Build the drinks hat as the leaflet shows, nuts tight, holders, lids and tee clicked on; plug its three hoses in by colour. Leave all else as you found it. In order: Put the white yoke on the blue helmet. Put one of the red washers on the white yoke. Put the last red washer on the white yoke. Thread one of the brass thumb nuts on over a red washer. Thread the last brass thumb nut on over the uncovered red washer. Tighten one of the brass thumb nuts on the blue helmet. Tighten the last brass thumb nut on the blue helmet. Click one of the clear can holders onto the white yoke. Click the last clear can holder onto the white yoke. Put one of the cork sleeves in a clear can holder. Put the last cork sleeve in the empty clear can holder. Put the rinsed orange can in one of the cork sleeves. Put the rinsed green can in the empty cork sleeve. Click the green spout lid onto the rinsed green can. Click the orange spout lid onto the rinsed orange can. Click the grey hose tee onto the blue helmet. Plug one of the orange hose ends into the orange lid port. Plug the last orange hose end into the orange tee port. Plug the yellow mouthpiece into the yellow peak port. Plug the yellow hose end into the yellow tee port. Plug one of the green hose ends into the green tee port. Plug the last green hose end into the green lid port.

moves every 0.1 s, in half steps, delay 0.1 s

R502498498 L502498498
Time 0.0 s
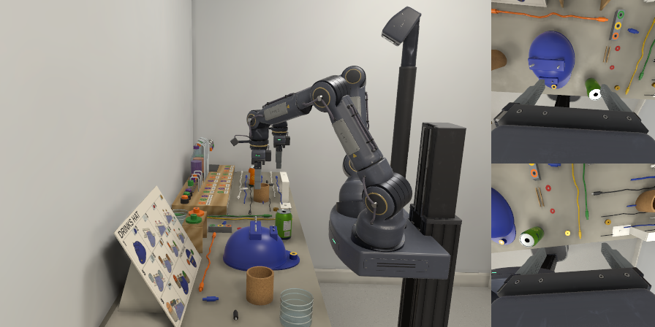C513 R536597683500600500504500600110e607507673 L513600615500600500504500600110e563515560

B499495500
B498483500
B496468500
B494454500
B493445500
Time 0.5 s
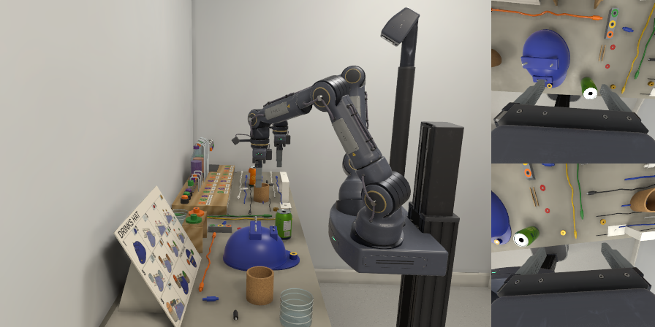C513 R537597691500600500504500600110e608507679 L514600623500600500504500600110e564515567

B493443500
B493448500
B494457500
B496469500
B498485500
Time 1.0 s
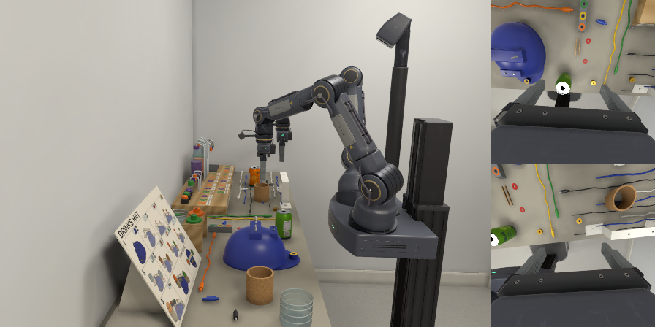C513 R542597719500600500504500600110e612507706 L519600650500600500504500600110e569515594

hold
hold
hold
hold
hold
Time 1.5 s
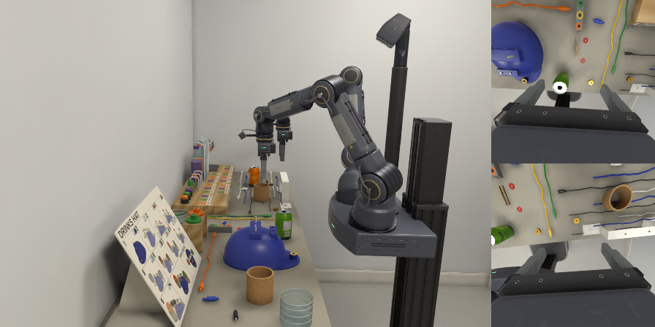C513 R542597720500600500503500600110e613507710 L519600651500600500503500600110e570515597

hold
hold
R505504521500512500495
R509512546500528500487
R511520573500542500500
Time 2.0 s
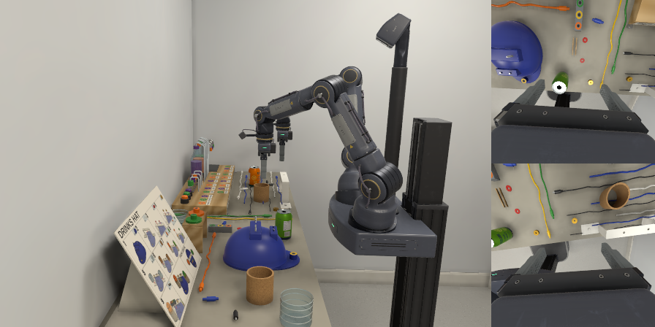C513 R542598722500600500507500600110e613507710 L519600652500600500504500600110e570515597

R512524589500552500478
R514526601502560500500
R518526606502562500491
R517528610502564500500
R517528612502564500491
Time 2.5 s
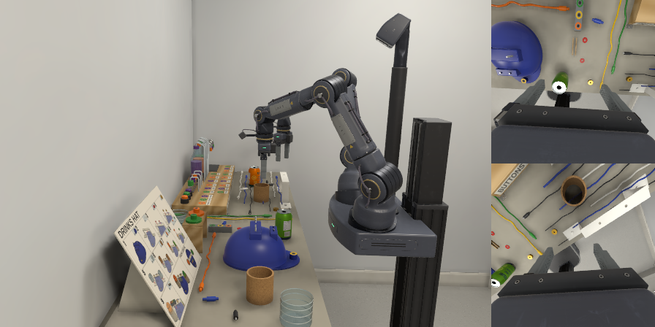C513 R545605749500600500556500583079e606509713 L519600652500600500504500600110e570515597

R515528610502564500500
R515528608500562502491
R517528610502564502500
R517528610502564500493
R516526602502560500500
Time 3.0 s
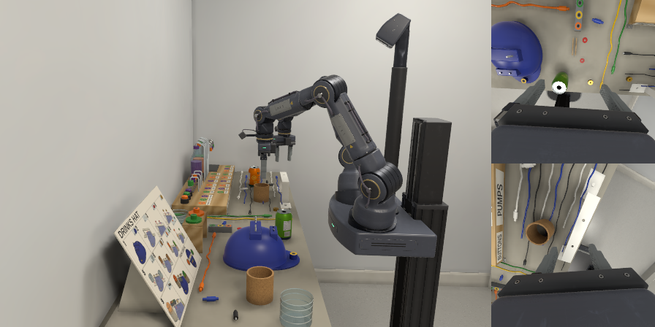C513 R548612775500600499590500544061e592516722 L519600652500600500504500600110e570515597

R514524591500552500496
R511518573502542500500
R508512552502530500500
R504504525502516500500
hold
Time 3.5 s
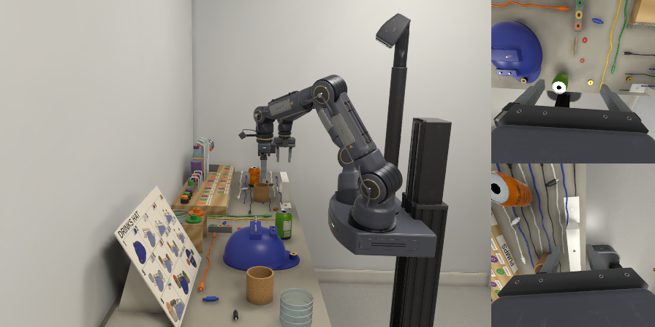C513 R551619798500600500600500500050e583528732 L519600652500600500504500600110e570515597

hold
hold
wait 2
R503496496
hold
R505496497
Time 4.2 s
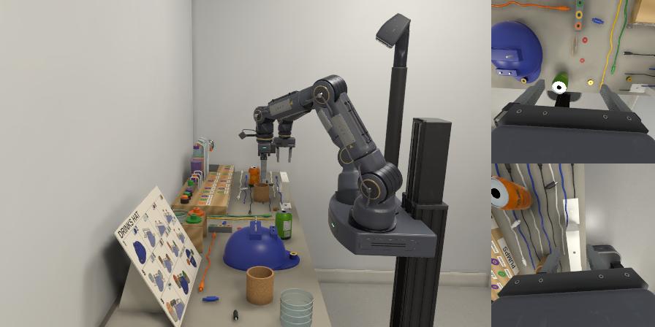C513 R551619798500600500600500499050e583529733 L519600652500600500504500600110e570515597

hold
hold
R500518498
R500538498500502500500
R500552498
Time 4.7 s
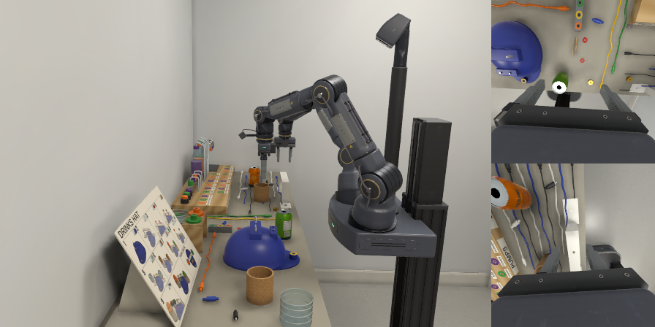C513 R551620798500600500600500499050e583529733 L519600652500600500504500600110e570515597

R502552498
R502552498500500502500
R502544498
R502536498
R500524498
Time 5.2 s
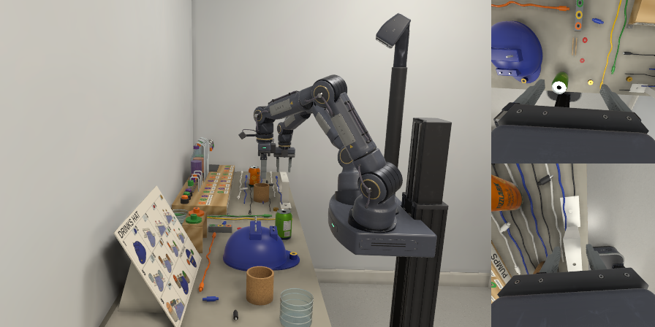C513 R551633798500600500600500498050e580534737 L519600652500600500504500600110e570515597

R500512498
R502502498
hold
R502498498500500500460
R502498498500500500460
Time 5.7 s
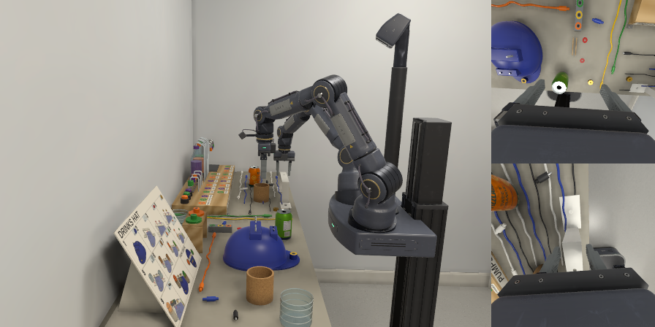C513 R551637798500600500600500499050e579536738 L519600652500600500504500600110e570515597

R502498498500500500460
hold
R500496498500500500460
R500496498500500500466
hold
hold
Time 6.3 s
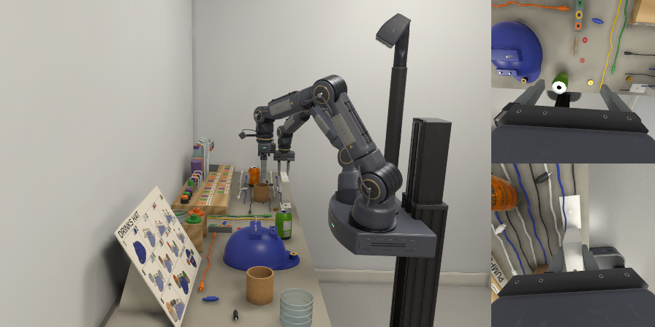C513 R551637798500600500600500499033e579536738 L519600652500600500504500600110e570515597

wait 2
R501476494 L523498481
R500456488 L546498463
R498446473 L574498443
R495452457 L588498431
R488450435 L595498424
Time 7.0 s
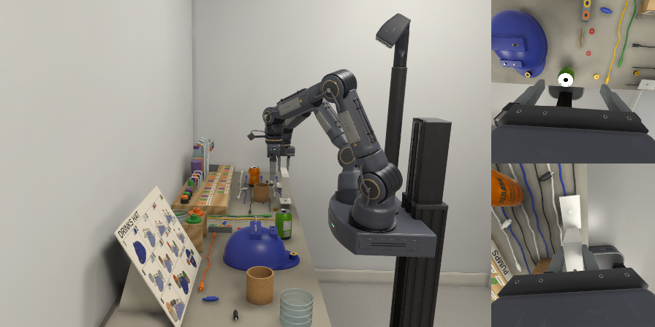C513 R550629795500600500600500499033e580532735 L530600644500600500504500600110e576511591

R483442416 L600498421
R481438404 L597500422
R478434397 L590500429
R478434395 L572500445
R480434398 L551498460
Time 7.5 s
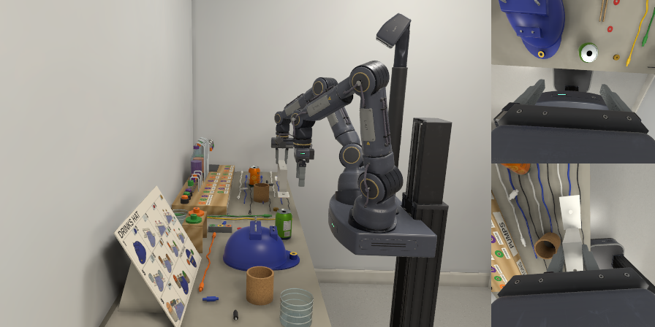C513 R545614772500600500600500499033e588517721 L554600625500600500504500600110e594504571

R477436393 L528498478
R477440389
R477450387 L502500498
R476456385
R476468383
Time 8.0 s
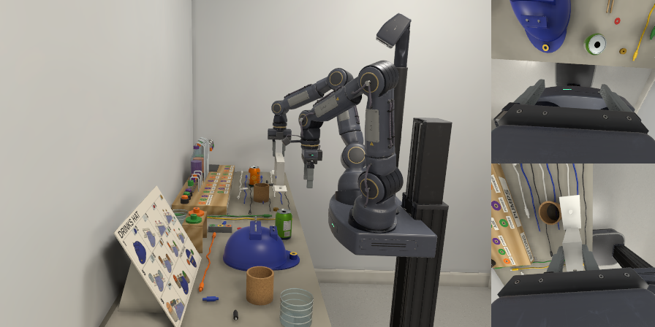C513 R540600744500600500600500499033e602509711 L559600621500600500504500600110e599504565

R475476379
R475486377
R474494381
R475498379
R475498377
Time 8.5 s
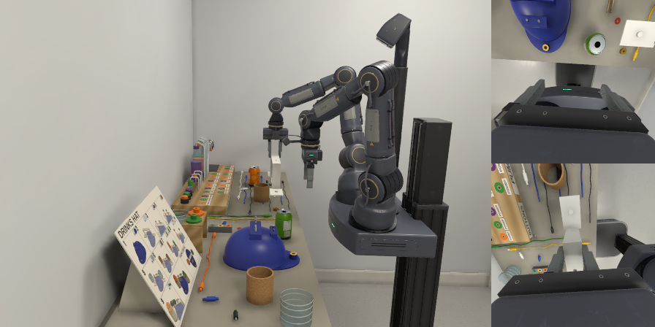C513 R533596713500600500600500498033e606507708 L559600621500600500504500600110e598504565

R475498379
R475498377
R475498379
R475498379
R476500381
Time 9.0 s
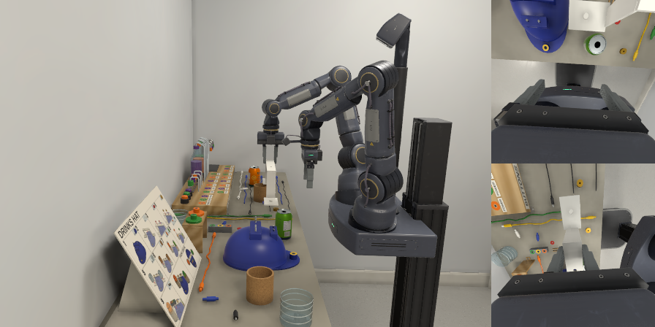C513 R526596681500600500600500498033e597507702 L559600621500600500504500600110e598504565

R475500377
R475498379
R475498379
R476498381
R474500381
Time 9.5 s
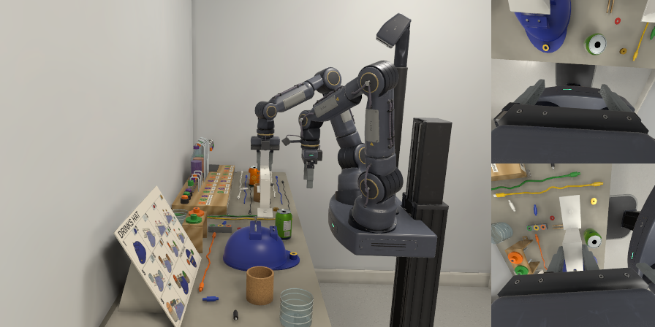C513 R519596650500600500600500498033e584508689 L559600621500600500504500600110e599504565

R474504381
R477510389
R481524404
R486538423
R489554442
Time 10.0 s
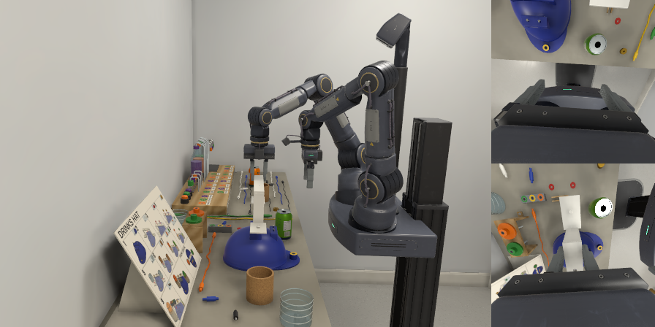C513 R513600621500600500600500498033e572515670 L559600621500600500504500600110e599504565

R491568456e463534464
R494586473e462536472
R498592488
R503580496
R502556500
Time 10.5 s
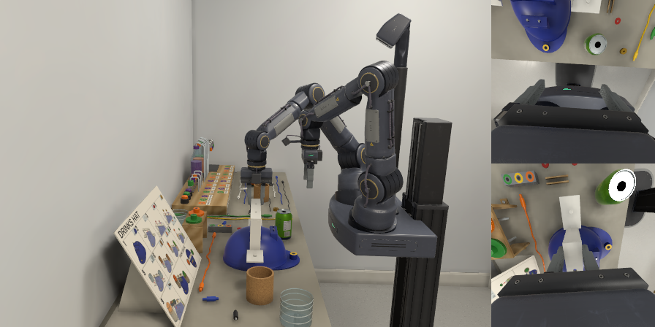C513 R512618613500600500600500498033e563523660 L559600621500600500504500600110e599504565

R502528502
R502508502
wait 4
R502498502 L504498503
L504496503
hold
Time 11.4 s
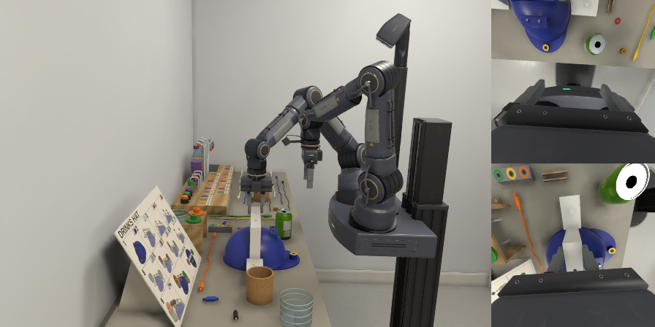C513 R512626613500600500600500499033e561526658 L559600621500600500504500600110e599504565

hold
hold
R502502500
R502506500
R504510503
R504510503
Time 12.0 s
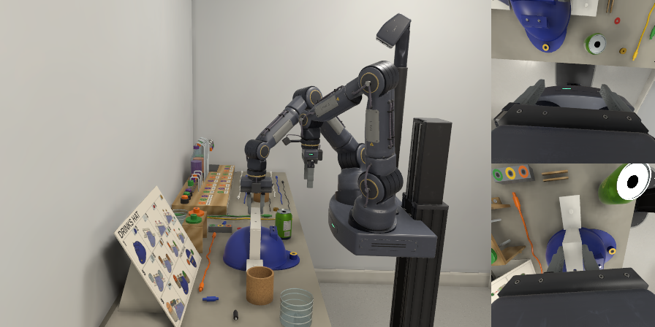C513 R512627613500600500600500499033e560526658 L559600621500600500504500600110e599504565

R502510502
R502510500
R502510500
R502510500
R502510500
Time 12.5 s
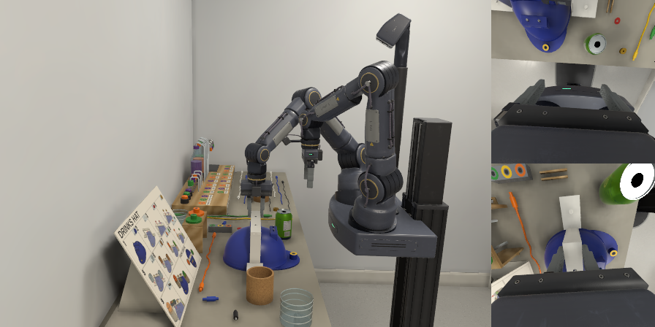C513 R512630613500600500600500499033e559527657 L559600621500600500504500600110e599504565

R502510502
R502510502
R502510500
R502510500
R502510500
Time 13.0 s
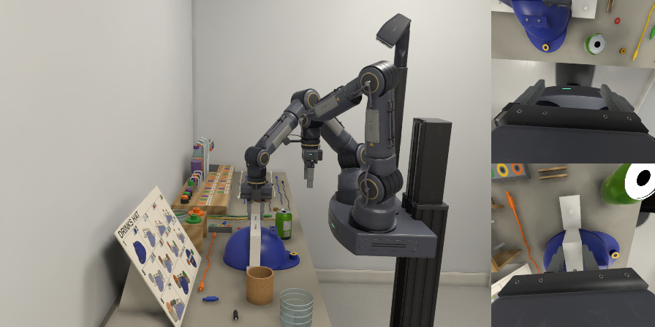C513 R512633613500600500600500499033e558528656 L559600621500600500504500600110e599504565

R502506500
hold
R502498500
hold
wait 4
R504498503500500498513
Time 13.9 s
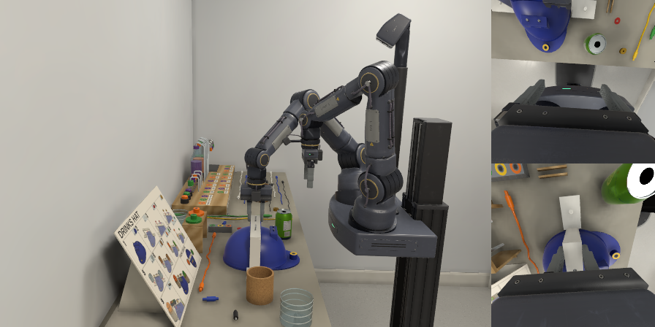C513 R512634613500600500600500499033e558529656 L559600621500600500504500600110e599504565

hold
hold
hold
R502486500
R500462500
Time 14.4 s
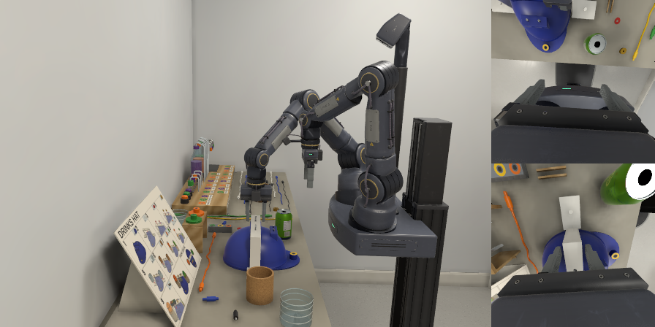C513 R512634613501600500600499499046e558529656 L559600621500600500504500600110e599504565

R500430500
R502402502500498500500
R503384507500496500500
R502374514500490500500
R500372522500486500500
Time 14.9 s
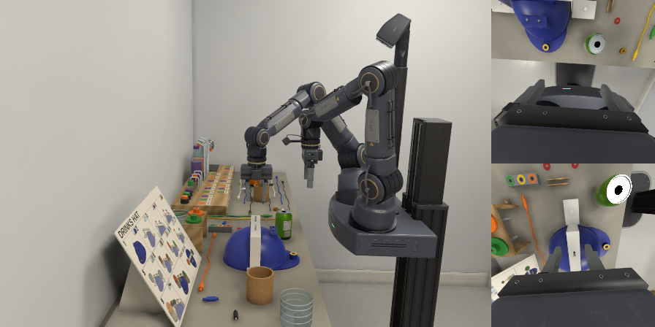C513 R512612614501600500600499501046e564522661 L559600621500600500504500600110e599504565

R502374529500484500500
R502374529500484500500 L495506507500498500493
R502376529500482500500 L483518520500496500500
R502378529500482500500 L466532537500494500481
R502376529500482500500 L451548553500492500500
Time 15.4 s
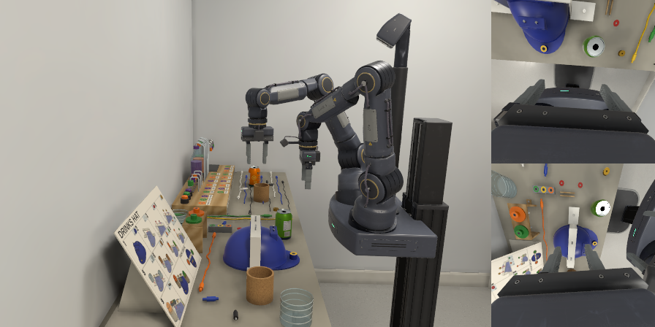C513 R512579621500600499599500516046e572514669 L557602624500600500502500600108e596504567

R502376527502484500500 L439560563500488500478
R502382527502484500500 L434564569500488502500
R502396523500486500500 L432566570500488502487
R503424517500490500500 L434564569502488502500
R503452509500494498500 L434564569502486500487
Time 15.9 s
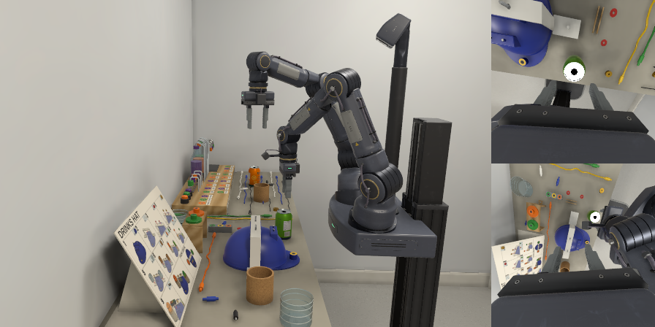C513 R511549627500600499596500530046e574513670 L540618640501600499492501600065e578509590

R504478503 L434566569502486500500
L435570567500488502489
L439576565500490502500
L446578556502490502495
L459580542502492500500
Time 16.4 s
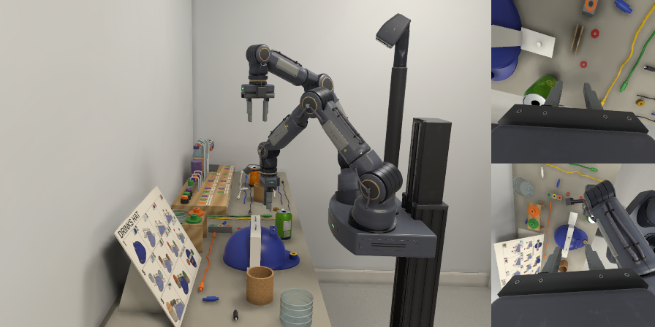C513 R512545628501600500595499531046e572514668 L523637658501600499481501598036e562525610

L474572526502494500500
L490558513
L497540504
L500518500
hold
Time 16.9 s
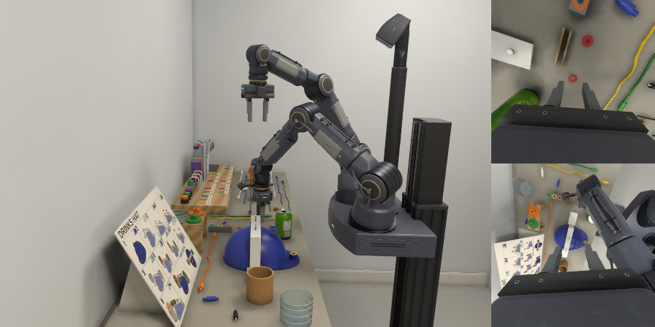C513 R512545628501600500595499531046e572514668 L518652662501600500478500597036e554539620

L502498498
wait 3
R503500496
L500498498
hold
hold
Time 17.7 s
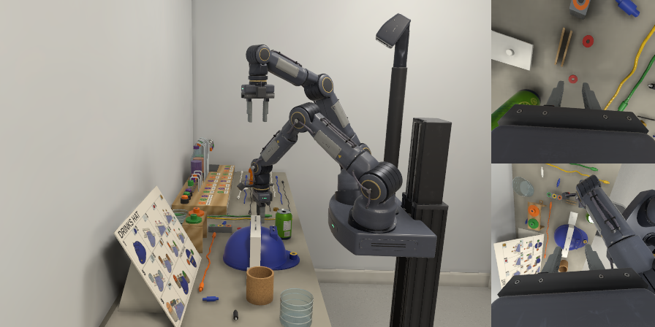C513 R512545628501600500595499531046e572515668 L518653662500600500478500597036e554539620

hold
L502522498500500502500
L502542498
L504546499
L502532500
R502498498 L502518500
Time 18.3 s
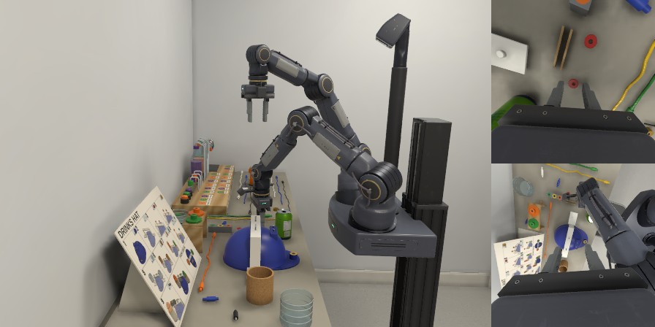C513 R512545628501600500595499531046e572515668 L518659662500600500478500597036e553543622

hold
hold
L502498500500500500497
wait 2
L502500498
L502500498500500500497
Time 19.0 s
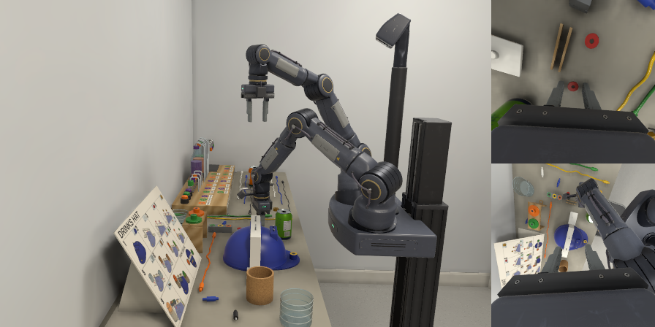C513 R511545628501600500595499531046e572515668 L518662662500600500478500597033e552544623

hold
L500498500500500500497
hold
L502498498500500500497
hold
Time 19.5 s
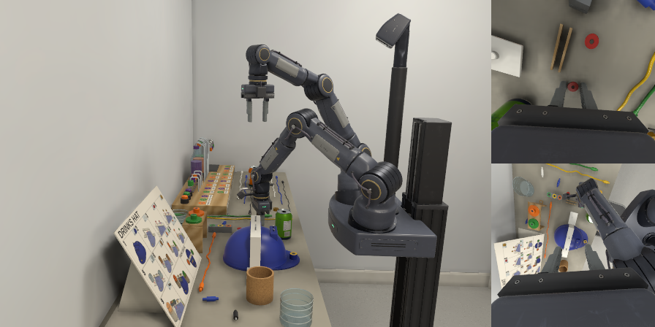C513 R511545628501600500595499531046e572515668 L518662662500600500478500597027e552545623

L502498500500500500497
hold
L502500500500500500497
L502500498
hold
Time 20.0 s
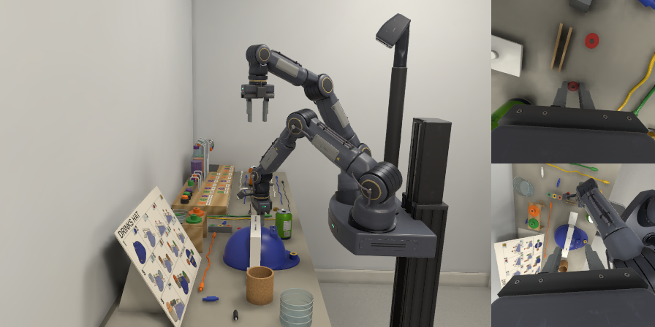C513 R511545628501600500595499531046e572515668 L518662662500600500478500597021e552545623

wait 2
L502476498
L505450497
L515428494
R502502500502498502500 L528418490
R499524508502490502500 L539408486
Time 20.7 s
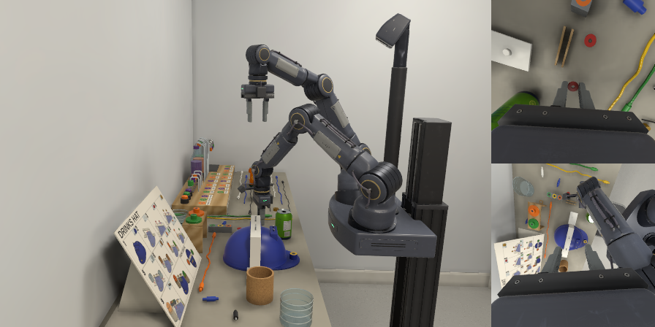C513 R511545628501600500595499531046e572515668 L519653662500600500478500597021e555538620

R495550517500482500500e503494535 L548406481
R492578527500476500500 L556418477
R489596533500470500497 L561436475500500500500
R486610536500464500500 L571454471
R486610538500462500500 L576472470
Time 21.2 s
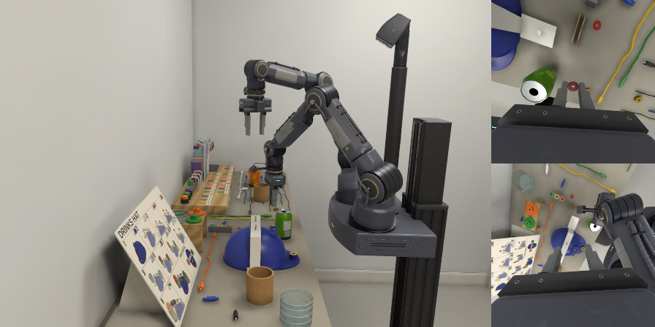C513 R510558632500600500590499544046e573513676 L530633657500600500478500597021e568521610

R486616538500462500500 L578492470
R484614538500462502500 L573508471
R484614538500462502500 L563526474
R484616538500462502496 L554542476
R486616538500462500500 L543562483
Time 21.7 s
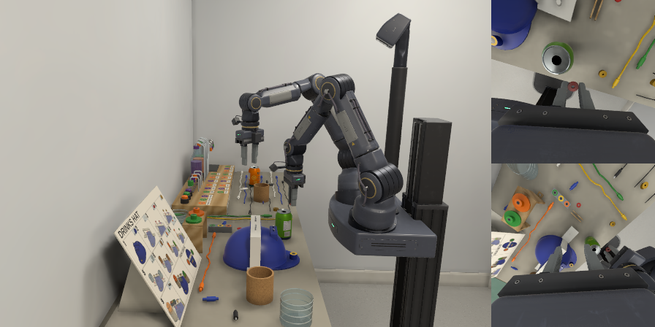C513 R505590643500600500567500574043e569515684 L550631650499600500478500597021e578513606

R486614538500462500500 L532572487
R486616538500462500500e454540521 L522566491
R484616538500462502500e452546523 L513550494
R484614538500462502500e450550520 L507528497
R484614538502462502497
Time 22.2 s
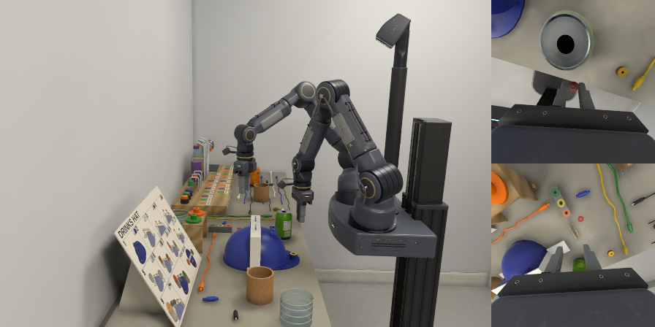C513 R500621653500600500538500593039e559524689 L557647647500600500478500597021e575519615

R486610536502464500500
R489598533500466500500
R490578527500474502496
R493554519500482502500
R497528508500490502500
